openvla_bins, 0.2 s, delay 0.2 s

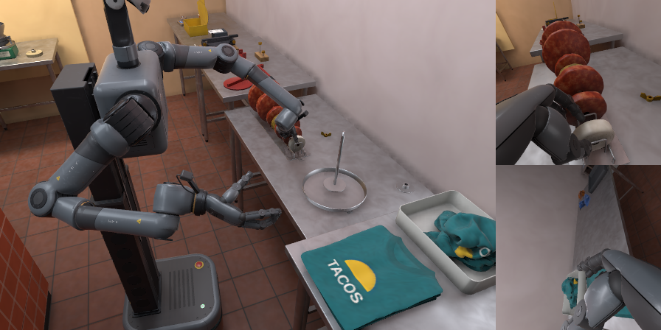R 34 73 849, 83 -41 37, 53 77 -34, 96, tips 17 -13 122, 29 106 123, 6 107 125, -18 107 121. L 208 -128 1597, 45 60 66, 42 51 -75, 17, tips 17 -24 123, 26 -69 125, 6 -44 75, -13 -40 67. Base. Camera 1775, -2 -79 -61

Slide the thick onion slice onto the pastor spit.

128 128 128 128 128 128 255 128 128 128 128 128 128 128 128 128 128 128 128 130 130 130 128 128 128 45 128 128 128 128 128 128 128 128 128 128 128 128 128 128 128
